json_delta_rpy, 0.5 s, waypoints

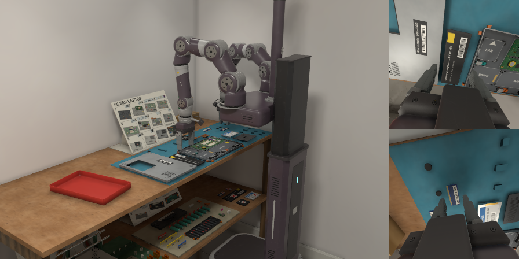R 453 -358 47, -1 1 -100, -100 -2 1, 42. L 308 221 89, 1 0 -100, -1 -100 0, 80. Base. Camera -928 1764 785, 58 -76 -30, -80 -61 0

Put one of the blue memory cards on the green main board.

{"right": {"position": {"x": 0.2, "y": 2.0, "z": 0.1}, "rotation": {"roll": -0.1, "pitch": -0.1, "yaw": 0.1}}, "left": {"position": {"x": -0.1, "y": -0.2, "z": 0.0}}, "base": {"forward": 0.0, "left": -0.1, "turn_left": 0.0}}
